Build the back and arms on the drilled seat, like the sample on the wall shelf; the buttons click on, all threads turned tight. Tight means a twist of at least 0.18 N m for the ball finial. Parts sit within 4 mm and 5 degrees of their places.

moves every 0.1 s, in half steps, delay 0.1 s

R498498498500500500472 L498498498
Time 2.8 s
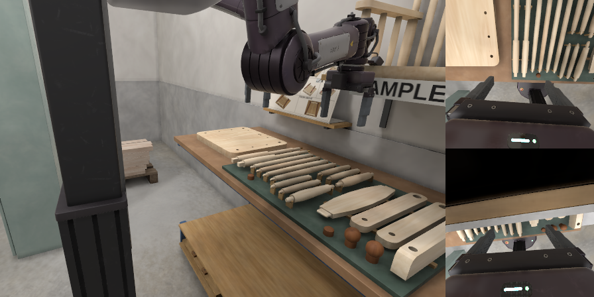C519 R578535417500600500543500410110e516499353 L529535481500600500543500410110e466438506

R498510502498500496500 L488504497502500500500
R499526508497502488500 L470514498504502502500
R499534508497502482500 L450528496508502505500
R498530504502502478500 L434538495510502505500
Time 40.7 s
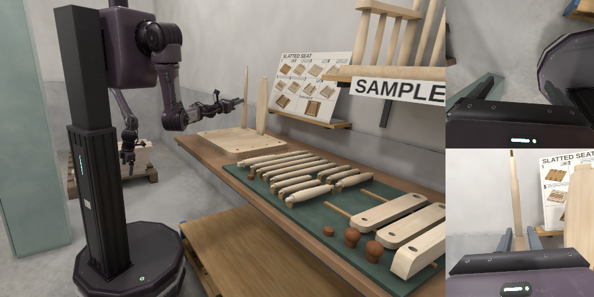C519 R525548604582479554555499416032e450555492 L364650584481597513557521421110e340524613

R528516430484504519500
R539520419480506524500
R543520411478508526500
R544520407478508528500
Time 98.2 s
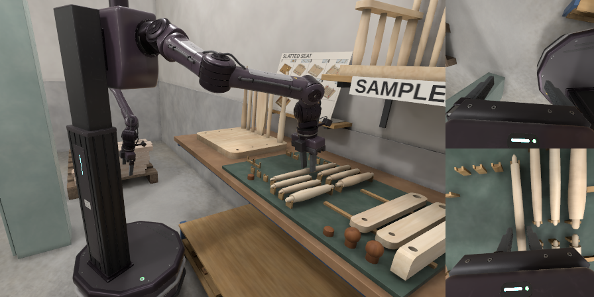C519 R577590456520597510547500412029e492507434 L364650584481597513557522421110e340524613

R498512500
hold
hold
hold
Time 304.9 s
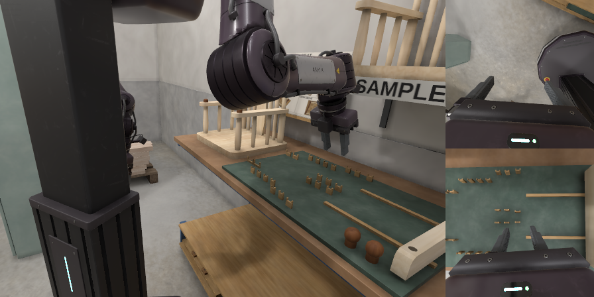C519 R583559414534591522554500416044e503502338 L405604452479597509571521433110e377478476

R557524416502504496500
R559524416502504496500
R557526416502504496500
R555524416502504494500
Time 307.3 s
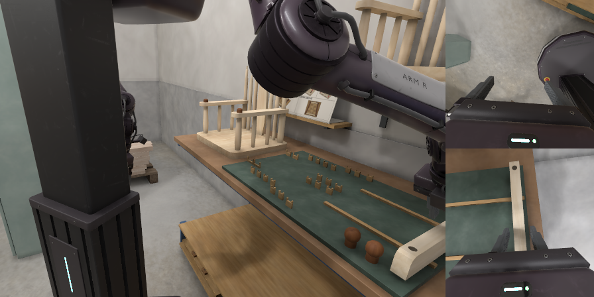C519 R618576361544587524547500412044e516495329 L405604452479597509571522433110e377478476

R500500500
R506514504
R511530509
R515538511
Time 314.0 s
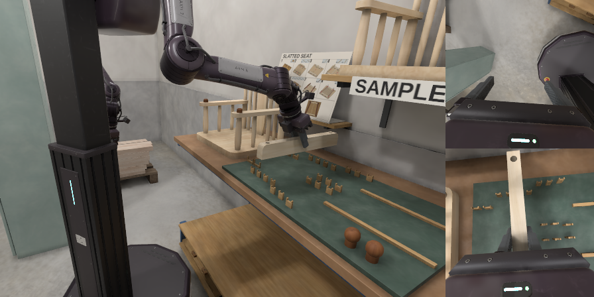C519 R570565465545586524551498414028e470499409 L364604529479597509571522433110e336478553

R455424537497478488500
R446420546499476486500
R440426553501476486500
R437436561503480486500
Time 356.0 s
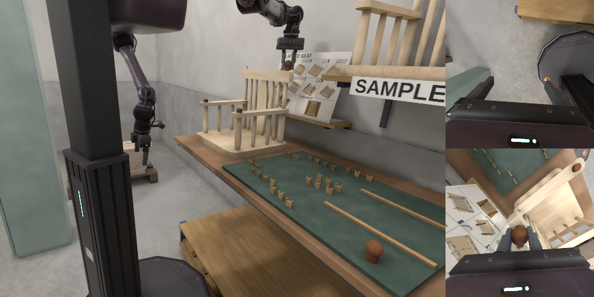C519 R571505546500600500403500524030e518449475 L407604515482597514551521417110e386478545

R497500492500606500500e502486502
R497500492500586500500e500496500
R497498492500544500500
hold
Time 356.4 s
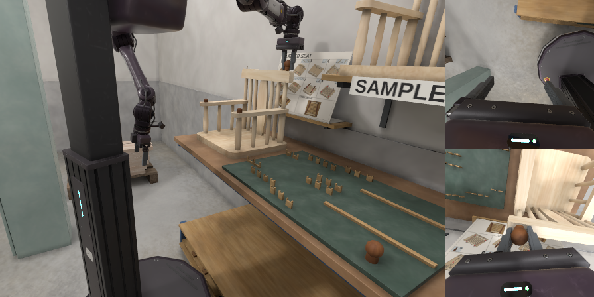C519 R571505546500600500433500574030e518447476 L407604515482597514551521417110e386478545

hold
hold
R497498492500500500512
hold
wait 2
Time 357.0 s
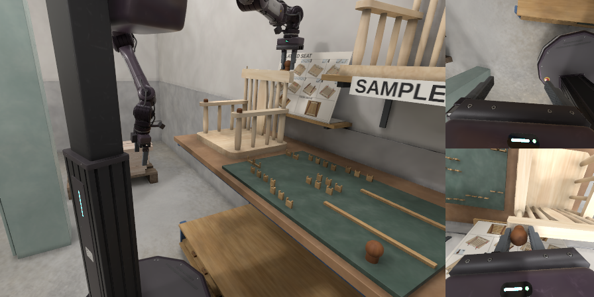C519 R571505546500600500434500575042e518447476 L407604515482597514551521417110e386478545

R499498492502480500500
R499498492502438500500
R499500490500406500500
R499498492500394500500
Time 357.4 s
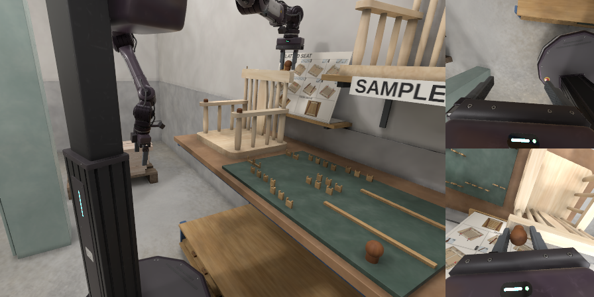C519 R571505546500600500409500542042e518451475 L407604515482597514551521417110e386478545

R499498492500394500500
R499498492500396500500
R499498492500396500500
R498498494500394500500
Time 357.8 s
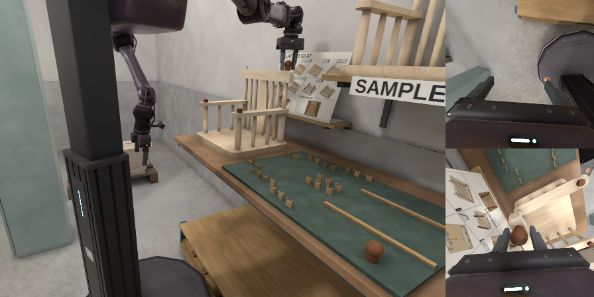C519 R571504546500600500407500464042e520458472 L407604515482597514551521417110e386478545

R498500494500394500500
R498498494502396500500
R498498494500396502500
R498498494500396500500
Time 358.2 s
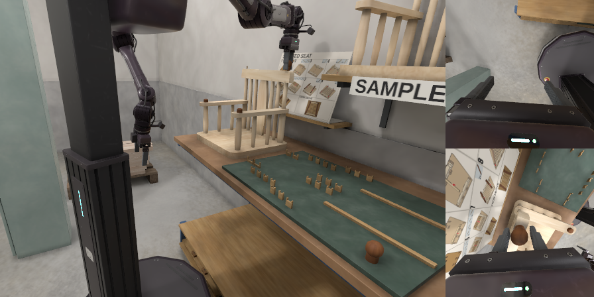C519 R571505546500600500462500408042e521460470 L407604515482597514551521417110e386478545

R498496496502396500500e516476499
R496500494500396500500
R498496494500396500500
R496498494500396502500
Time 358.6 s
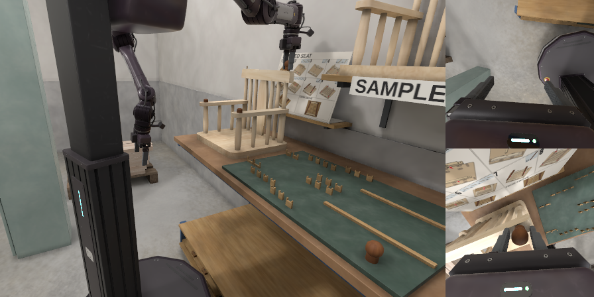C519 R571505546500600500539500408042e524456469 L407604515482597514551521417110e386478545

R496496494500394502500
R496498494500394500500
R498498494500396500500e508468503
R496498494500396500500e502486502
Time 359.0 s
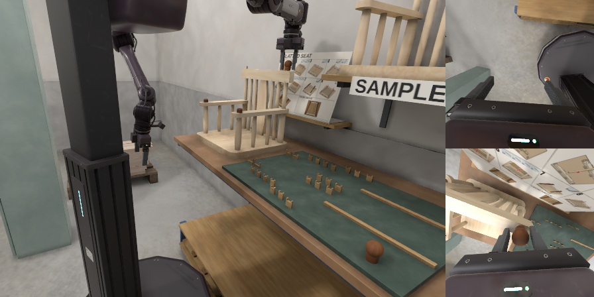C519 R571505546500600500593500464042e527448470 L407604515482597514551521417110e386478545

R496498494502396500500e500498502
R497498492502394500500e502494500
R497498492500394500500e502490498
R497496492500394498500e500492504
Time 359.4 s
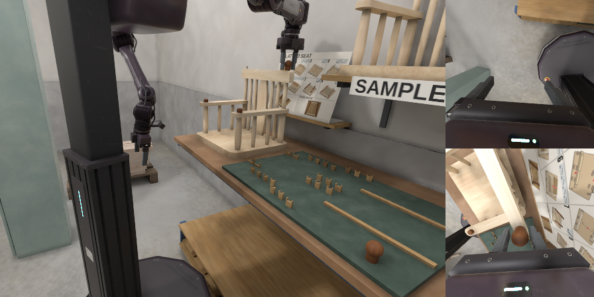C519 R571504546500600500591500542042e527448470 L407604515482597514551521417110e386478545

R496498494500394500500e498498502
R496498494500396500500e498498502
R496498494500394500500e500494500
R497498492502394500500e502494500
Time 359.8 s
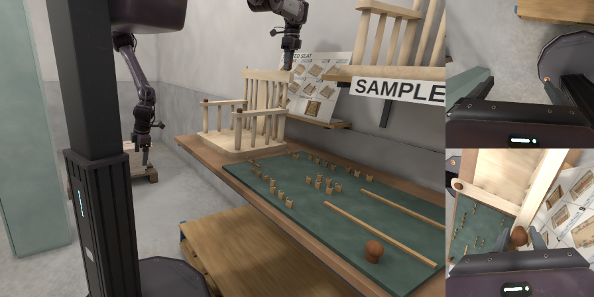C519 R571504546500600500533500594042e527448470 L407604515482597514551521417110e386478545

R497498492502394500500e502494500
R496496494500394498500e498496504
R496498494500396498500e498496504
R496498494500396500500e498502500
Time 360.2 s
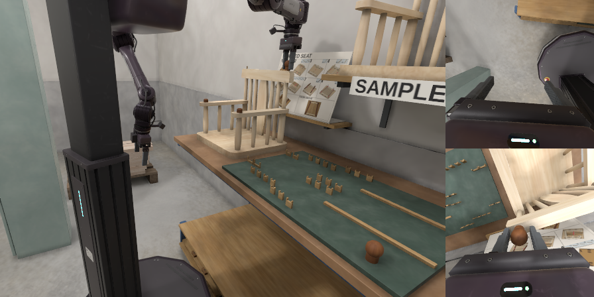C519 R571504546500600500455500589042e527448470 L407604515482597514551521417110e386478545

R497498492500394500500
R497498492500394500500e502488502
R499496492500414500500e502490498
R496498494502456500500
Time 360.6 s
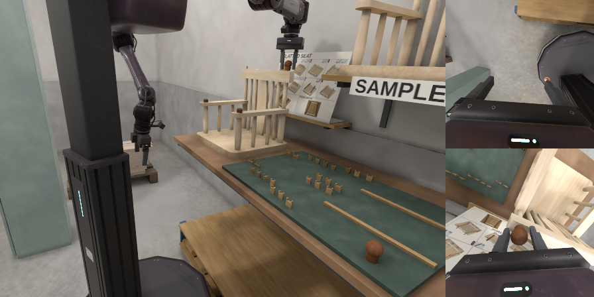C519 R571504546500600500406500535042e527447470 L407604515482597514551521417110e386478545

hold
hold
R497498492500500500460
R497498492500500500460
R497498492500500500460
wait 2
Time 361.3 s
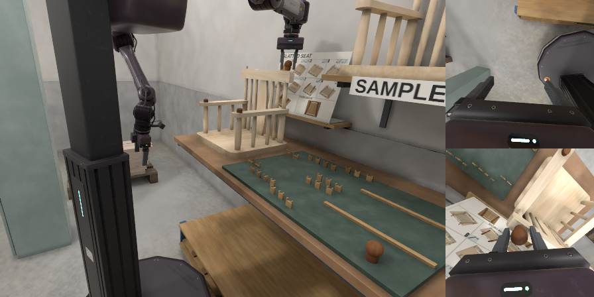C519 R571504546500600500405500530034e527447470 L407604515482597514551521417110e386478545

R496498494500500500490
R496498494500506500490
R496498494500540500490
R496498494500580500500
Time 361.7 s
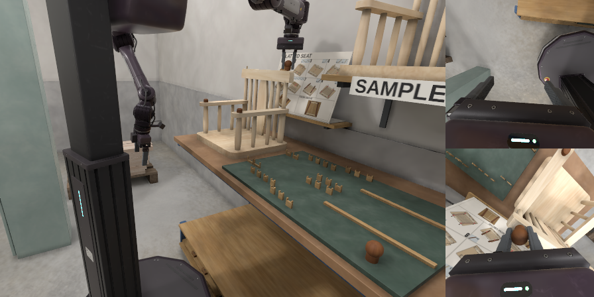C519 R571504546500600500407500536031e527448470 L407604515482597514551521417110e386478545

R494498494500602500500
R494498494500606500500
R496498494502604500500
R497498492502604500500
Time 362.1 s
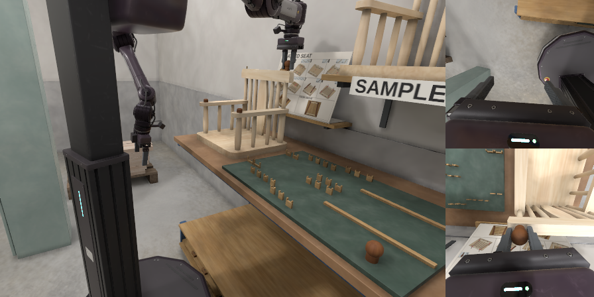C519 R571504546500600500456500590031e524455469 L407604515482597514551521417110e386478545

R496498494502606500500
R496498496500606500500
R496498496500604500500
R498498494500604500500
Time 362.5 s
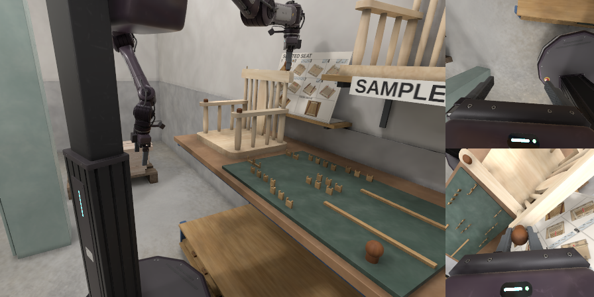C519 R571504546500600500535500594031e522460470 L407604515482597514551521417110e386478545

R498498494500604500500
R498498494500604500500
R498498494500604500500e493472515
R498498494500606500500
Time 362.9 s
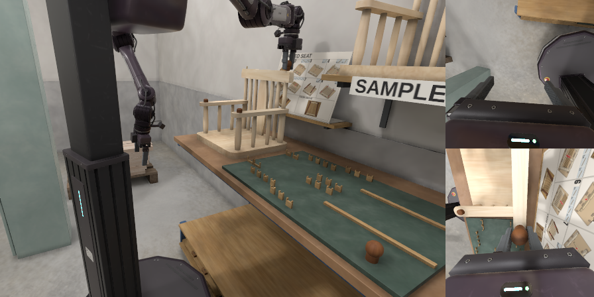C519 R571504546500600500591500541031e520458471 L407604515482597514551521417110e386478545

R496498494500606500500
R496498494500604500500
R496498494500604500500
R498498494500604502500
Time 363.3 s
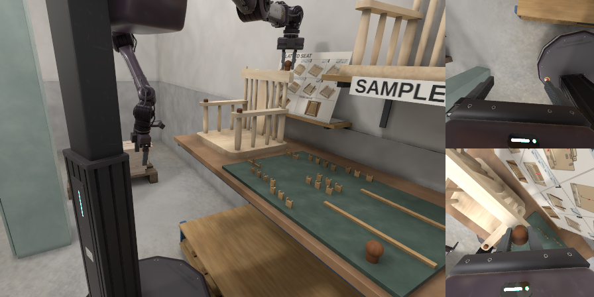C519 R571504546500600500593500463031e518451474 L407604515482597514551521417110e386478545

R499498492500604502500e502474504
R497498492502604500500e502492502
R497498492502606500500e504498500
R496498494500606500500e502494500
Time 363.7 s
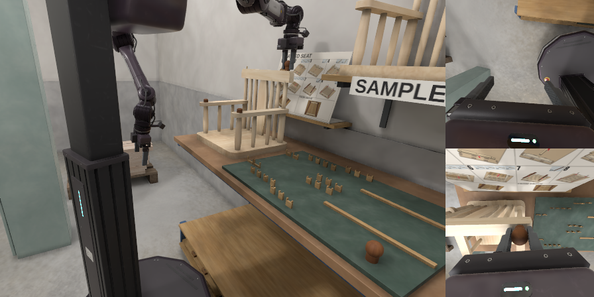C519 R571504546500600500539500408031e518448475 L407604515482597514551521417110e386478545

R498498494502606500500e504500498
R499498492502606500500e502500498
R499498492502606500500e502502498
R496498494502606500500e502492502
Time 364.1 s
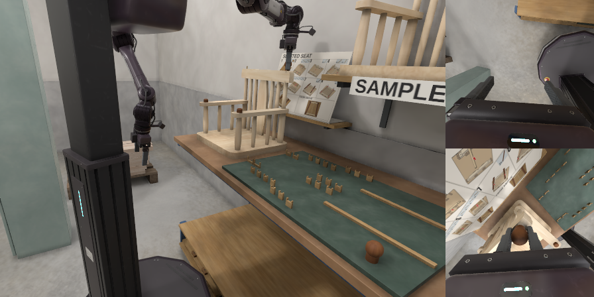C519 R571504546500600500460500408031e518449475 L407604515482597514551521417110e386478545

R496498494500606500500e502494500
R496498494500606500500e502498498
R499498492502606500500e506500498
R499498492502604500500e502496500
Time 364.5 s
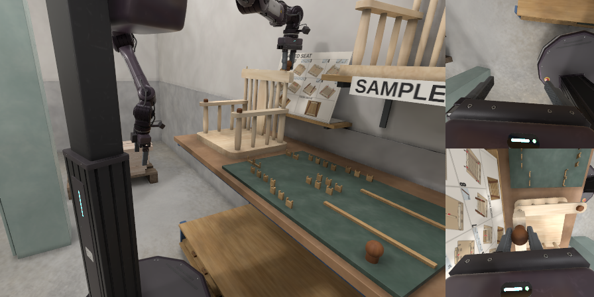C519 R571504546500600500406500465031e518449475 L407604515482597514551521417110e386478545

R497500492500604500500e502490502
R496500494500606500500e500488502
R496500494500606500500e502494500
R497500492500600502500
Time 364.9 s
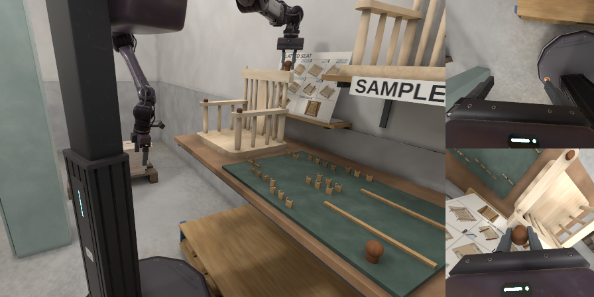C519 R571505546500600500409500542031e518448475 L407604515482597514551521417110e386478545

R499500492502566502500
R497500492502526500500
hold
hold
